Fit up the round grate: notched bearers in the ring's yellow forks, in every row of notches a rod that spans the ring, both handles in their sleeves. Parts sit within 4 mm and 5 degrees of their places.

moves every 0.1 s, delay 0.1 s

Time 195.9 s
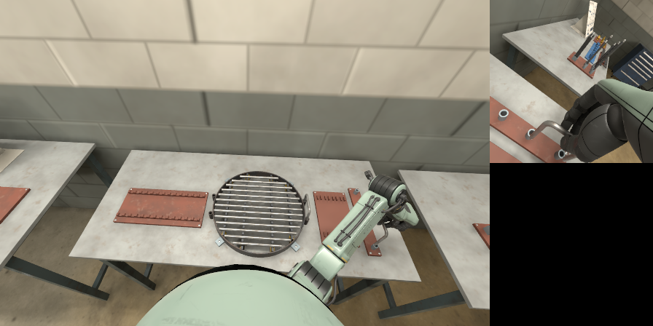C549 R623678337496600501600504497005t519544648i531568650m509567650r487549571e536652279 E497549

R459496495500482500500
R464499496500481501500
R467500496500481501500r500502499
R468500496500481501500
R467500496500481501500
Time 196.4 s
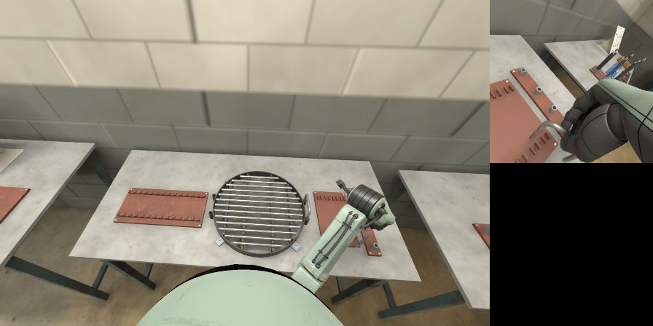C549 R601676335496600500596503529005t519544648i531568650m509567650r487551568e523660269 E497549

R467500496500481501500
R468500496501481501500
R469500497501481501500
R468500498500481501500
R467500500500481501500
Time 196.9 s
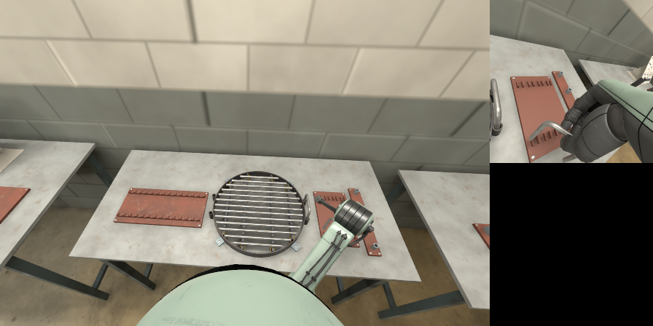C549 R583676333497600499579503561005t519544648i531568650m509567650r487552567e514664259 E497549

R468500501501481501500
R468500502501481501500
R468500503500482500500
R468500504500481500500
R468500505501481501500
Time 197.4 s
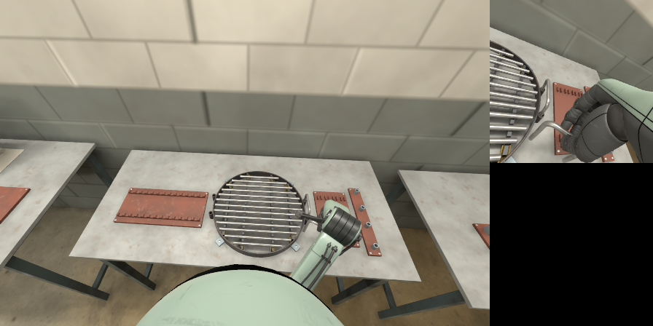C549 R565676333497600498552503585005t519544648i531568650m509567650r487552567e507666253 E497549

R468500506501481501500
R469499507500482501500
R469500508500482501500
R469500509501481501500
R469500510501481501500
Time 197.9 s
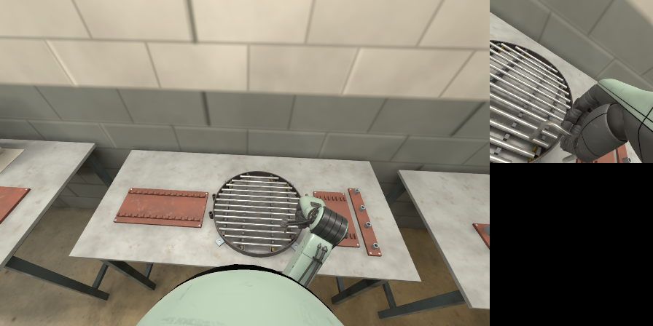C549 R548676337498600498518502598005t519544648i531568650m509567650r487552567e504666251 E497549

R469500510500481501500
R470500511500481501500
R470499512500481501500
R471499513501481501500
R471500513501482501500
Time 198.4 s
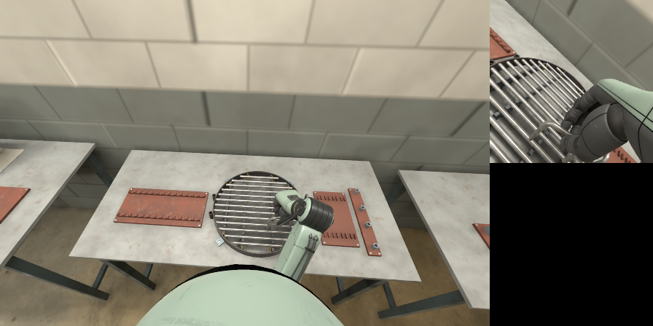C549 R530676342499600498481502598005t519544648i531568650m509567650r487552567e504666254 E497549

R471500513500482501500
R471499513501481500500
R471499513501481500500
R471500513500482501500
R471499514500482501500
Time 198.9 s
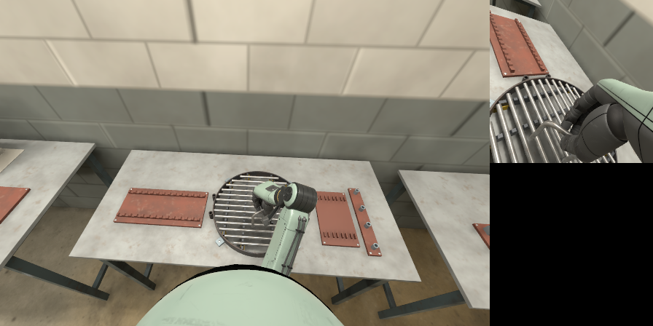C549 R514676350500600498447501585005t519544648i531568650m509567650r487552567e506665261 E497549

R471499514501482501500
R471499513501481501500
R471499513501481501500
R471499513500482500500
R471500513500482500500
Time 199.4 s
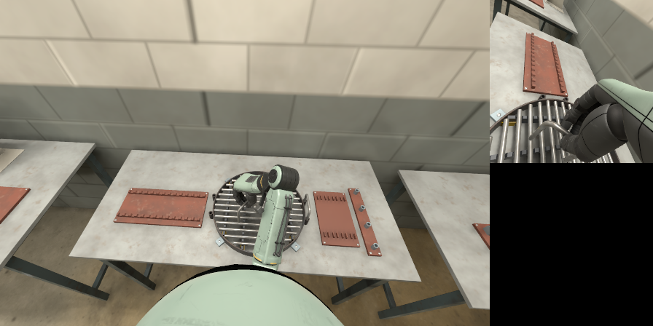C549 R497676357500600499420500560005t519544648i531568650m509567650r487552567e506662272 E497549

R471500514501482501500
R471499514501482501500
R470499513501481501500
R468500514501482500500
R463502517500483500500
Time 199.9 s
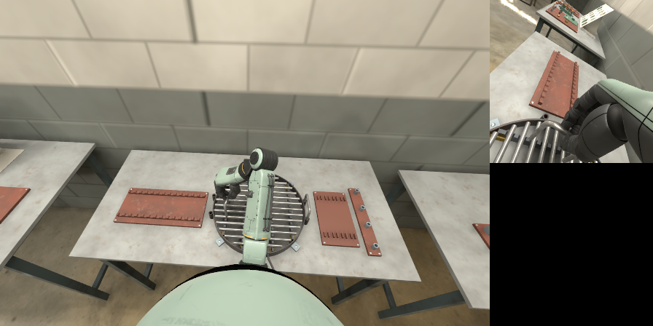C549 R481676365500600499404500528005t519544648i531568650m509567650r487552567e503658285 E497549

R461504518500486501500
R468506514501492501500
R478508509501497500500
R490505504
R498501501
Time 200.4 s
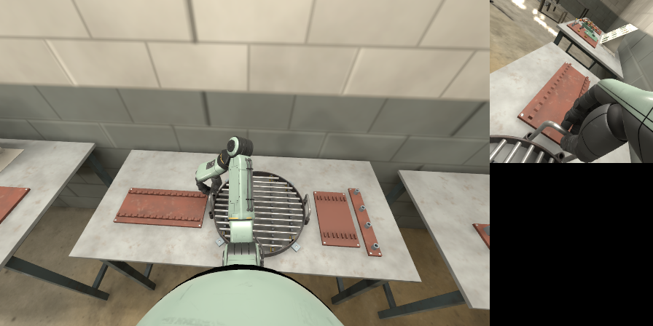C549 R463679373501600499400501506005t519544648i531568650m509567650r487552567e497652296 E497549

hold
R501499500500500501500
hold
hold
R500501498499499500500
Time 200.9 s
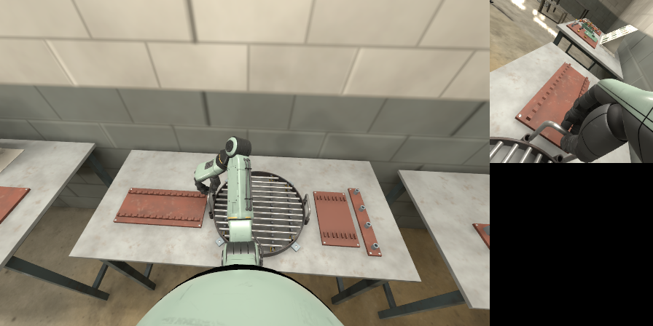C549 R462680373500600500400500506005t519544648i531568650m509567650r487552567e496652296 E497549

R499503496499498501500
R499503497499498501500
R500503499
R500505500
R500508500
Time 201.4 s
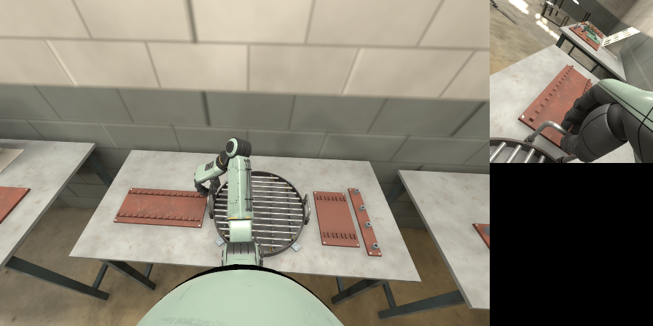C549 R462681372499600498400499504005t519544648i531568650m509567650r487552567e496652296 E497549

R500511500
R500513500
R500513500
R500511500
R500509499
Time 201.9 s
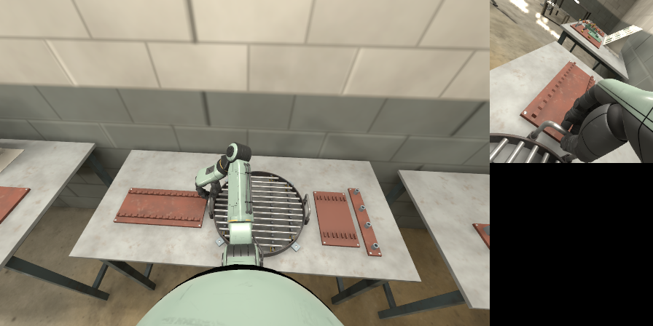C549 R462688372499600498400499504005t519544648i531568650m509567650r487552567e496653294 E497549

R500506500
R500503500
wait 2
Rt501507498i500497499m499496498
R500500500t500499500i500499500m500499500
Ri500501500m500501500
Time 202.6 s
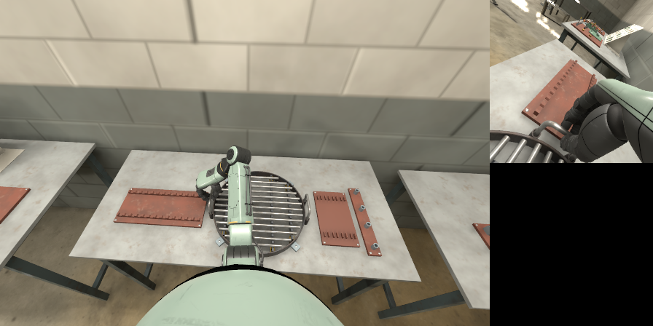C549 R462691372499600498400499504005t520544648i531568650m509567650r487552567e496654294 E497549

hold
Rt500500499i500502500m500502500
R500499500t500499500
R500493500t500495500i500505500m500505500r500500501
R501485500t500494500i500506500m500506500r500498505
R503476499503502500500t500496500r500499506
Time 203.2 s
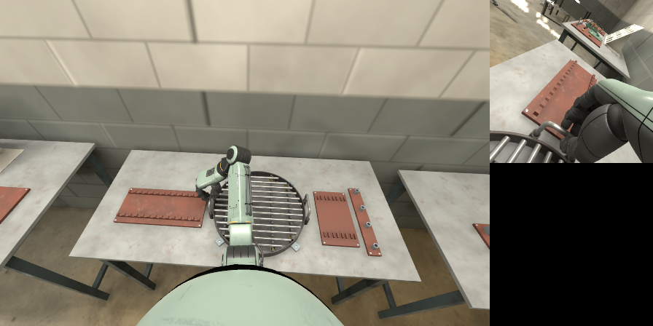C549 R462689372499600498400499504011t519540648i531571650m509571650r487552568e496653294 E497549

R507469499505504501500m499503500r500499506
R518467497508506502500r500499506
R531469496510508503500r500498505
R538476496510508503500r500498504
R539483496509507503500r500499503
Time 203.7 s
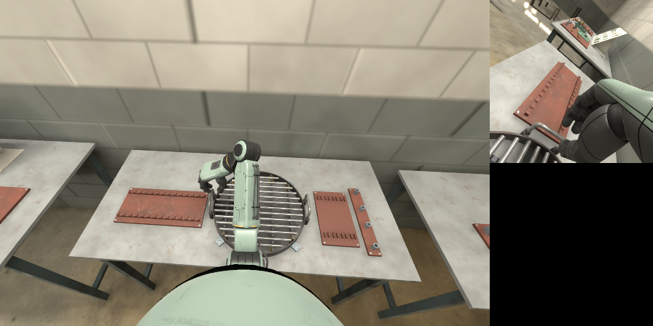C549 R470673372497599511401495513021t519536648i531576650m508576650r487549577e500656290 E497549

R532489498507506502500
R522493499504503500500
R511497500501501499500
hold
hold
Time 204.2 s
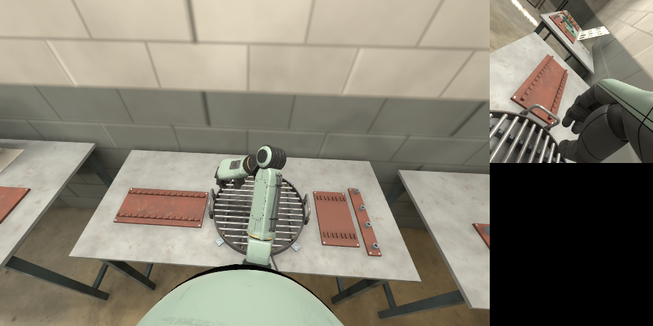C549 R484667371495597522403490520021t519536648i531576650m508576650r487548580e505658285 E497549

R500500500500500500500
hold
hold
hold
hold
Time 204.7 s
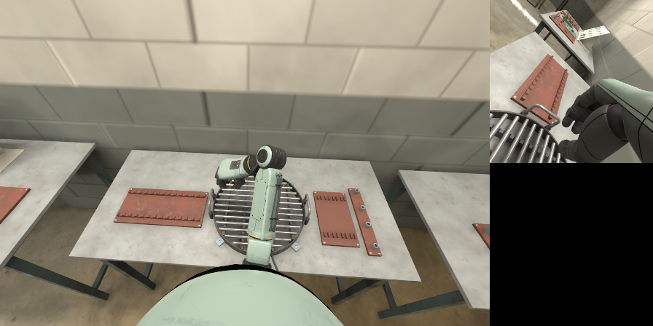C549 R484667371495597522403490521021t519536648i531576650m508576650r487548580e505658285 E497549

hold
hold
hold
hold
hold
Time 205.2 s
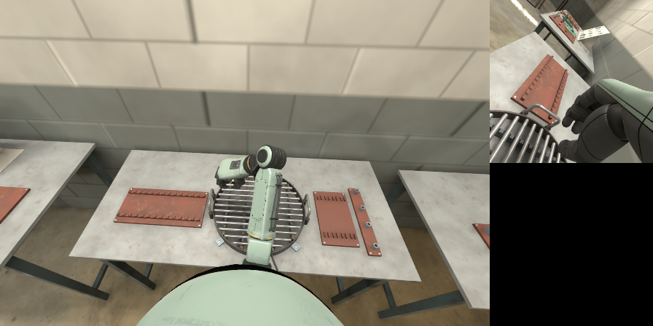C549 R485667371495597522403490521021t519536648i531576650m508576650r487548580e506658285 E497549

done
